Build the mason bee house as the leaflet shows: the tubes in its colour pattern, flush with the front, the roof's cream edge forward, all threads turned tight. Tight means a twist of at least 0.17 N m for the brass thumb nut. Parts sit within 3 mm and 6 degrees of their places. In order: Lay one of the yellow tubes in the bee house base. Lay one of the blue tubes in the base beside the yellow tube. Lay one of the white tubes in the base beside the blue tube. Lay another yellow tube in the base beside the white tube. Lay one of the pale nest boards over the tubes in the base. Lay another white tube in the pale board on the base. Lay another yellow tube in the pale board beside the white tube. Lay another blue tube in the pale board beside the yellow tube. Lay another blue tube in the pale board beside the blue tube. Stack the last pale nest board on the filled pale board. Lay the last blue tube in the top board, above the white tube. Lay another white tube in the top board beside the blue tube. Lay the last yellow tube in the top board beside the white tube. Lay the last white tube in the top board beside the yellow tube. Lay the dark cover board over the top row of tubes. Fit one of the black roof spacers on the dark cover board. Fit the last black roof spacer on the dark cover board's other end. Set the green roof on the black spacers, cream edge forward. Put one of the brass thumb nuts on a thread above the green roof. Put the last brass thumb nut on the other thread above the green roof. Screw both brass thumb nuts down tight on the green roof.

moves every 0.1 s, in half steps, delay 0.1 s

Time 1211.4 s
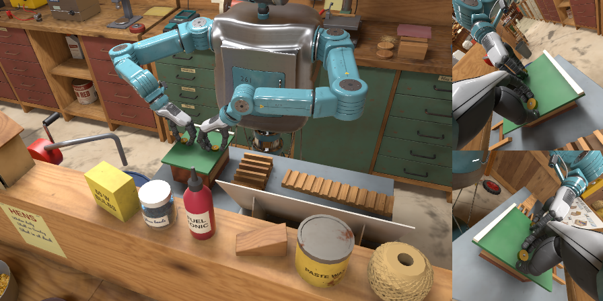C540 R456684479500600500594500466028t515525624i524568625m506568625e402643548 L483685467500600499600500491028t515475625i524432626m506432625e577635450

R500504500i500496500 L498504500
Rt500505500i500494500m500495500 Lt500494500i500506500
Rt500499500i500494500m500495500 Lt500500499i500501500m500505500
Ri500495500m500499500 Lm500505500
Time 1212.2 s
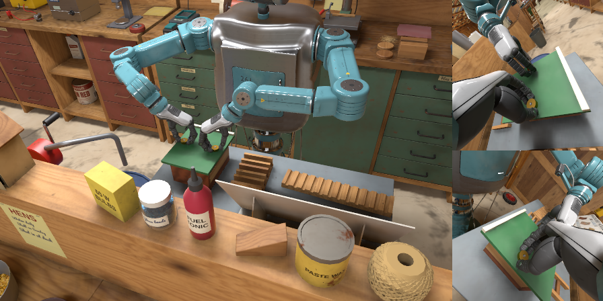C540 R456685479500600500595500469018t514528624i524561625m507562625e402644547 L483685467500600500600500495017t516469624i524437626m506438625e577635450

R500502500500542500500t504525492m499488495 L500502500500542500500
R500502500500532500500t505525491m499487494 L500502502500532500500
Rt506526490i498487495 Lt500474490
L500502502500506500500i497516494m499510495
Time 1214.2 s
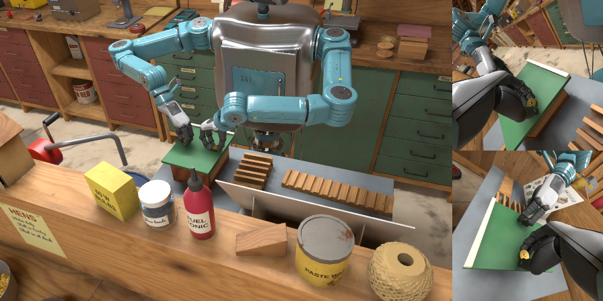C540 R456685479500600500560500420016t513530624i524560625m506561625e399641557 L483685467500600500578500438016t516469624i525437626m505439625e571641452

R500500500500504500500 L502502502500504498500
R500500500500522500500t507526490 L502502502500522498500
R500500500500538500500 L500502502500538500500
R500500500500530500500 L500502502500530500500
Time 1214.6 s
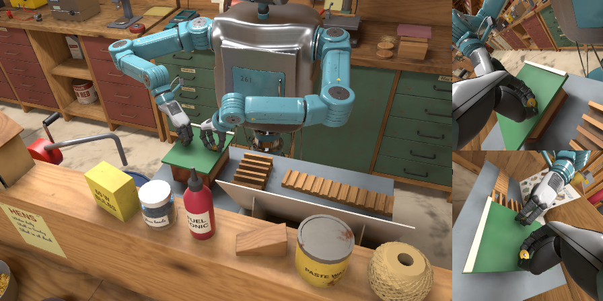C540 R456685479500600500548500412016t514530624i524560625m506561625e399641557 L483685467500600500569500428016t516468624i525437626m505439625e567641452

L502502502500514500500
hold
hold
Rt505520494i498490497m500490496 L500502500500500500500t499480493i498512496m500508497
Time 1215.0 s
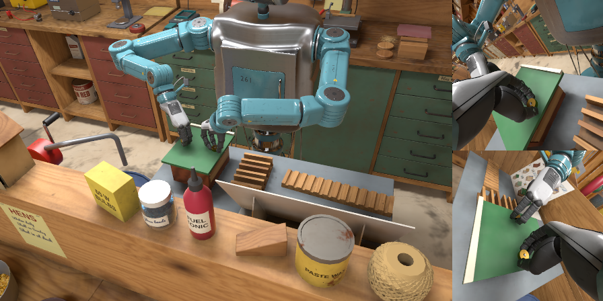C540 R456685479500600500543500410016t514530624i524560625m506561625e399641557 L483685467500600500565500424016t516468624i525437626m505439625e566642453

R500502500500498500500t501507499i499497499m500496499 L500502500500498500500t499493498i499504499m500503499
Rt500499500i500501500m500501500 Lt500501500i500499500m500499500
Rt500499500i500501500 Lt500501500i500498500m500499500
Rt500499500i500502500m500502500 Lt500501500i500498500m500498500
Rt500498500i500502500m500502500 Lt500502500i500498500m500498500
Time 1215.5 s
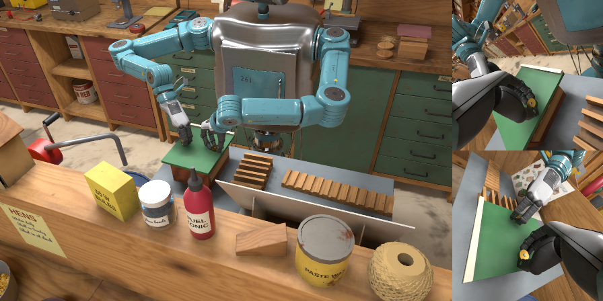C540 R456685479500600500544500410020t514528624i525563625m506563625e399641557 L483685467500600500566500424020t516471625i525435626m505436625e566642453

Rt500496500i500506500m500505500 Lt500505500i500495500m500495500
Rt501495500m500506500 Lt500506500i499495500m501494500
Ri499504500m500504500 Li499495500m501496500
Rt502496500 L500502500t499504500m501499500
Ri499501500
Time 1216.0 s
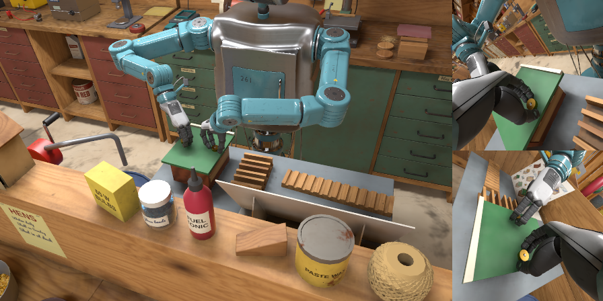C540 R456685479500600500544500410029t514524624i524568625m506568625e399641557 L483685467500600500565500424029t516475624i524431625m506431625e566642453

R502498502 L502500500
R502496502500492500500t500501501 L502498500500492500500i500499500
R500496500500462500500t500503500i500498500m500498500 L500498500500462500500t500497500i500501500m500501500e530486491
R500498500500430500500t500508499i500496499m500496499 L500498500500430500500t501492498i500504499m500503499
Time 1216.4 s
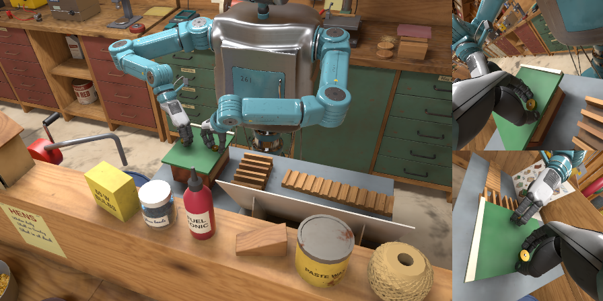C540 R456684480500600500549500413031t516523624i523568625m506568625e399641557 L483685467500600500570500428031t515477624i524429625m506432625e569641452

R500500498500416500500t500502500i501500500m501500500 L500498498500414500500t501488498i500506499m500504499
R500500498498418500500t500501500i500498500m500498500 L500498500500418500500t501488498i499506499m500505499
R500502498498448500500t499498501i500497501m500496501 L500500502502450502500t501484495i499508498m500507497
R500504500m500495500 L500502502t503478492i499511497m499510496
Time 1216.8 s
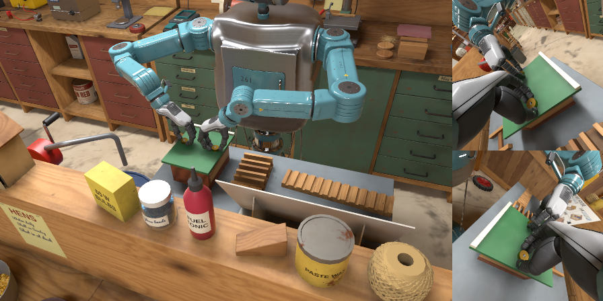C540 R456684480501600500588499453025t516526624i524566625m507566625e401643551 L483685467501600499597499477019t515469623i523434625m506435624e577636450

Ri500495500m500495500 Li499510497
Ri500493500m500494500 Lt505478492i498512497m499510497
Rm500499500
R498502500500504500500t500502499i500498499m500498499 L498502502500504498500
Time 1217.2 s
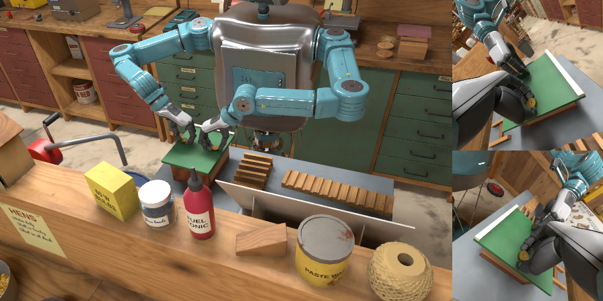C540 R457685479500600499590499456021t515525625i524560626m507561626e401643550 L483685467499600500598500480017t514468623i524435625m506437624e578636450

R498502502502518500500t501512497i499495497m500495497 L498502502500518498500
R498502502502534500500t502522494i498491496m499489495e492486521 L500502502500534500500
R498500500500542500500t503528491i497486495m499486494 L500502502500540500500
R498500500498540500500m499485493 L500502502500540500500
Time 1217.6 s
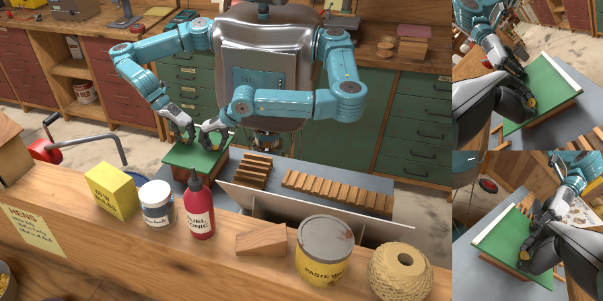C540 R457685480500600500581500441017t513528624i524559625m507561625e400641554 L483685467500600500593500464016t516468623i523435625m505438624e575638451

R498500500498526500500t505526491 L499502504500526500500
Rt506526491
hold
Lt499478491m501507497
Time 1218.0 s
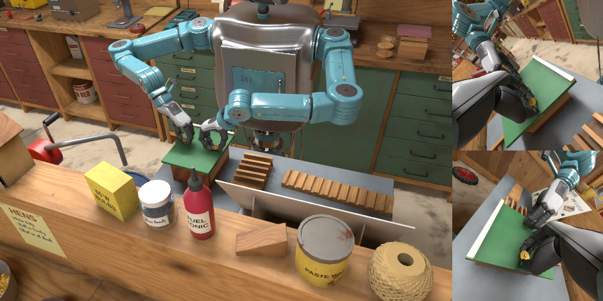C540 R457685480500600500571499430016t513529624i524558625m507561625e399641555 L483685467499600499587500451016t518468623i523435625m505439624e574639451

R498500500500502500500 L501502504500504498500
R498500500500516500500 L502502502500518498500
R500500500500528500500 L500502502500528498500
R500500500500522500500 L502502502500522500500
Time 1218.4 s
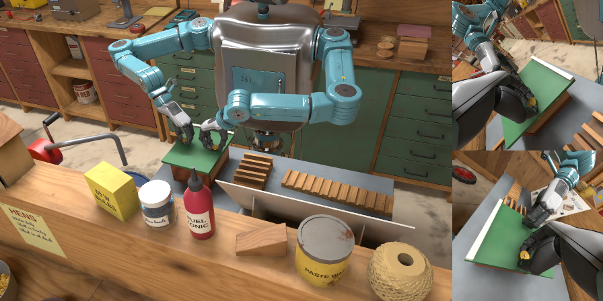C540 R456685480500600500566500425016t513529624i524558625m507561625e399640556 L483685467500600499583500444016t518467623i523434625m506438624e572640451

Lt497479492i499514495
Rt507526490
hold
R498500500500502500500 L502502502500504498500
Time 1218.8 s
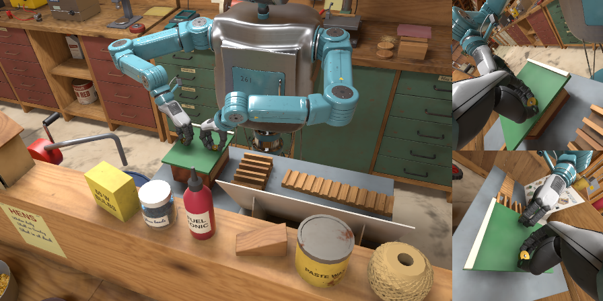C540 R457685480500600500561500421016t514529624i524558625m507561625e399640556 L483685467499600499579500439016t518467623i524435625m506438624e571640451

R498500500500516500500 L502502502500516498500
R500500500500528500500 L502502502500528498500
R500500500500522500500 L502502502500522498500
hold
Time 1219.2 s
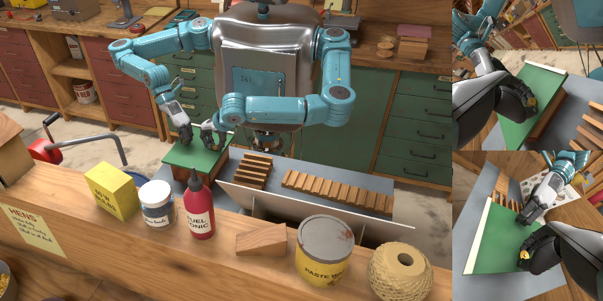C540 R456685480500600500550500414016t515529624i524559625m507561625e399640557 L483685467500600499571500430016t518467623i524435625m506438624e568641452

L502502502500504500500t497479492i498513496
hold
hold
Rt504520494i498490496m498489495 L502502502500500498500t497484494i498510497m500505498
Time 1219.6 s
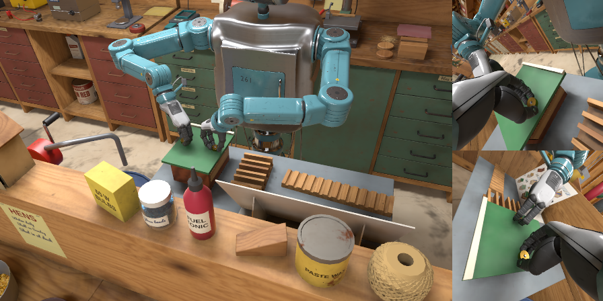C540 R456685480500600500549500413016t515529624i524559625m507561625e399641557 L483685467500600499570500429016t517467623i524435625m506438624e568641452

R500500500500498500500t501507499i499497499m499496499 L502502502500498498500t499494498i499503499m500502499
Rt500499500i500501500m500501500 Lt501500500i500499500m500499500
Rt500499500i500501500m501502500 L502502500t501501500i500499500m500499500
Rt500499500i500502500m501502500 Lt500502500i500498500m500498500
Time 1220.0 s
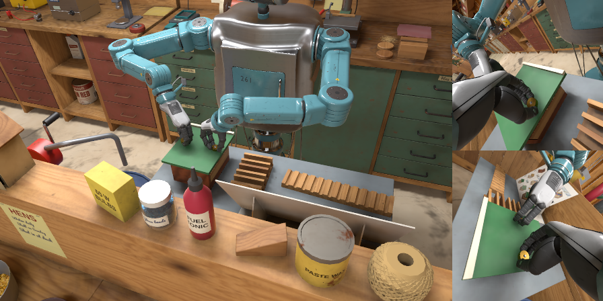C540 R456685480500600500550499413019t515527624i524560626m507562626e399640557 L483685467500600500571500430019t517469623i524433625m506437624e568641452

Rt500498500i500502500m501502500 Lt500502500i500498500m500498500
Rt500495500i500507500m500506500
Ri500508500m500507500
Ri500506500m499505500
Ri500502500m499501500 Li501498500
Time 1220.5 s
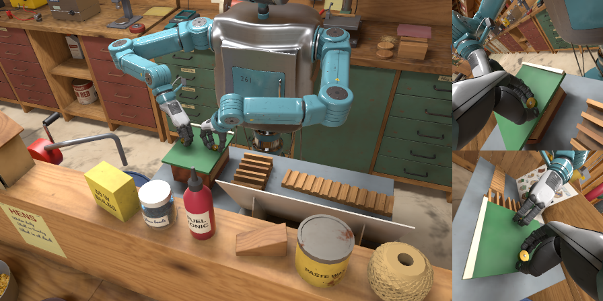C540 R456685480500600500550500413031t515523624i524568626m507569626e399640557 L483685467500600500571500429023t517471623i524432625m506434624e568641452

L500500500
R500498502t501501500 L502498502
R500496502500492500500t501503500 L501496504500492500500e509490497
R500498502500458500500t501504499i500498499m500498499 L500496502500460500500i500501500e534480492
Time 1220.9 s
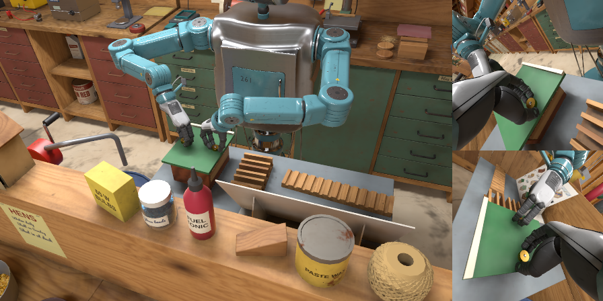C540 R456684480500600500552500414031t515523624i524569626m506569626e399640557 L483685468500600500572499431024t517471623i525430625m506434624e569640452

R500500500500426502500t500501500i500500499m500499500 L500498500500426500500i499503500
R500500498500414500500t500501500 L500500500500412502500
R500500498500412500500t500498500i500501500 L502500502500412502500t499501500i499499500m501498501e531482495
R500500500500434500500t500504501i500497501m500495500 L500500502502436502500t498499501i500503501m500503501e512506500
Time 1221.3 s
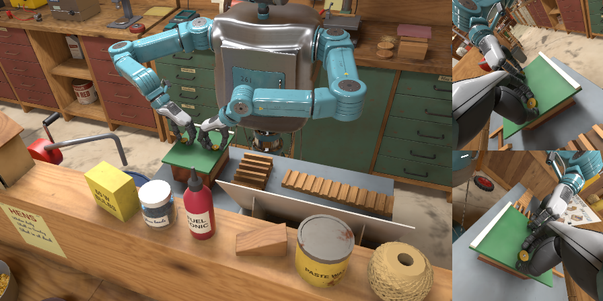C540 R456684480500600500590500457029t515525624i524568625m506568625e401642550 L483685468501600499598499482023t517471623i524433625m506434624e577635450

R500502500 L498502500m500503501
R500504500t500504500i500496500m500495500 L500504500m500504500
Rt500501500i500494500m500495500 Lt499502500i500506500m500505500
Ri500494500m500495500 Li500507500m501500500
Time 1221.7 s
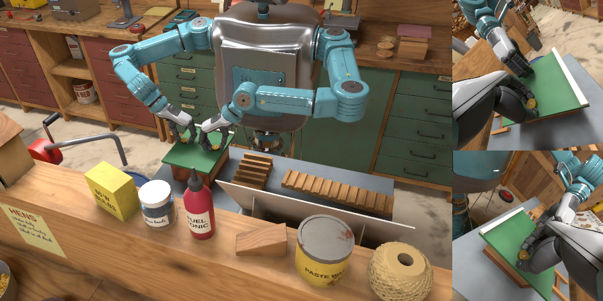C540 R456685480500600500595500469021t515527625i524564625m506563626e402642548 L483685468500600500600500495021t515471624i524435626m506437626e578636450

Rm500500499 Lt500499500i500502500m500501500
R500502500500512500500t500502499i500499499m500498499 L502502500500510498500t501488497i499506497m500505497
R500502500500528500500t501513497i499495498m500494497 L502504500500528498500t502478493i498510495m499510495
R498502502500538500500t502523493i498491497m499489496 L502502500500540500500t503473490i497514494m499513494
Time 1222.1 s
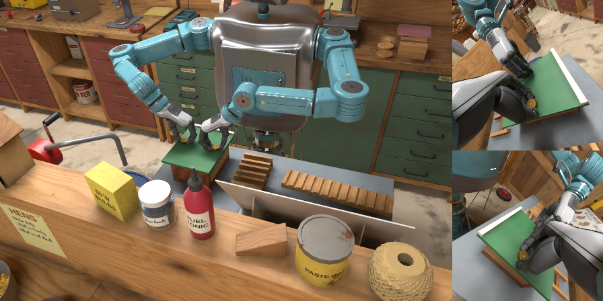C540 R456685480500600500592500460019t515527624i524561625m506562625e401642550 L483685468500600500599500486017t516470624i524437625m506438625e577637450

R500500500500542500500t503527491i497488496m499486494 L500502500500542500500
R500500500500532500500i498488496 L500500500500532500500t500479493i498512496m500510496
Rt506527490i498487495m500485493 Lt499483495i499511497m500507498
R500500498498504500500 Lt498481493i499512496m500508497
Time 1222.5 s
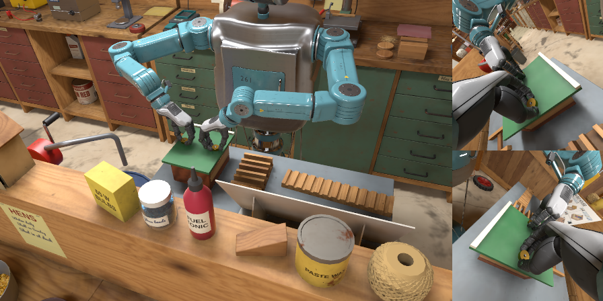C540 R456685480500600500581500442016t512529624i525559625m506561625e400641553 L483685468500600500593500464016t517469624i524437625m506439624e576639451

Rt507527490 Lt499478492i498513496m500509496
R500500500 Lt499476490i497515495m500511495
R500500500500506500500 L500502502500506498500
R500500500500516500500 L500502502500516498500m500510495
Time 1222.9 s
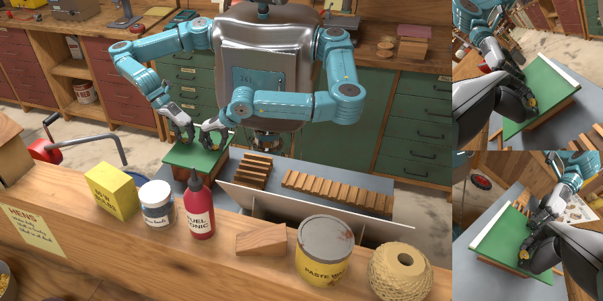C540 R456685480500600500580500440016t513529624i525559625m508561625e400641554 L483685468500600500593500463016t517469624i524437625m506439625e576639451

R500500500500516500500 L500500502500516500500t498476491
Rt508527490
hold
hold
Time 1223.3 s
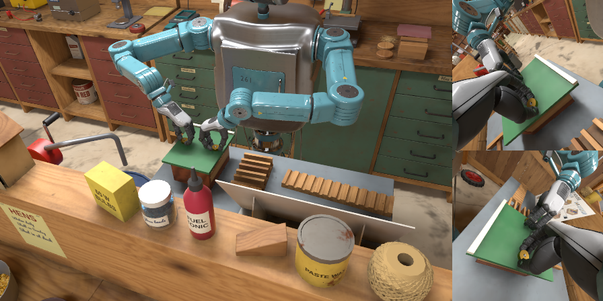C540 R456685480500600500576500435016t514529624i525559625m508561625e400641555 L483685468500600500590500457016t517469624i524437625m506440624e575640451

R500500500500510500500 L502502502500512500500
R500500500500518500500 L502500502500520500500
R500500500500514498500 L502500502500514498500
hold
